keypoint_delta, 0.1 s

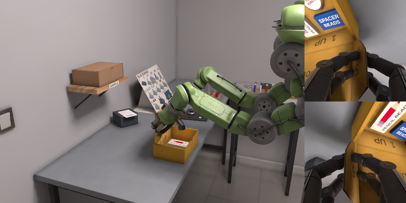R 117 513 1360, -60 80 1, -2 0 -100, 0, tips 19 -13 145, 18 0 142, -18 8 145, -18 -5 145. L 19 512 1142, -42 80 43, -73 -1 -69, 0, tips 18 14 146, 18 1 144, -18 -8 145, -18 5 145. Base. Camera 1525, -1 31 95, 100 2 0

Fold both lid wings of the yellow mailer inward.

R497501474507499532498499533t500521489i500476484m500469481r500531479 L517501518482499476475498482t500477489i500525482m500529482r500470479 B500500500
